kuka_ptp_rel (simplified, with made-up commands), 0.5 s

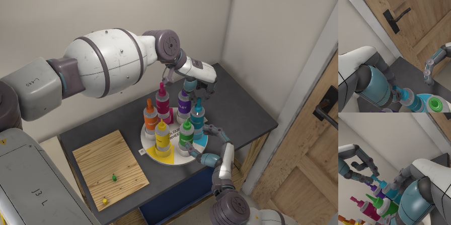R joints 23 16 -50 126 -56 -70 142, 579 45 962, 83 51 -20, 52 -85 0, 63, tips 21 16 153, 34 99 154, 9 99 154. L joints 123 37 -112 97 126 -45 -47, 690 22 1030, -2 -1 -100, -2 100 -1, 0, tips 22 -43 153, 24 -72 155, 9 -55 79. Torso joints 494. Base. Camera 129 215 1757, 58 -10 -81, -18 -98 -1

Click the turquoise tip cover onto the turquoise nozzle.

R: GRIP(62.8)
L: PTP_REL {A1 -0.06, A2 -0.03, A3 0.02, A4 -0.07, A5 0.00, A6 0.00, A7 -0.04}
L: GRIP(3.5)
L: SET_thumb({thumb_x -1.1, thumb_y 9.1, thumb_z 1.7})
L: SET_index({index_x -0.8, index_y -9.8, index_z 2.2})
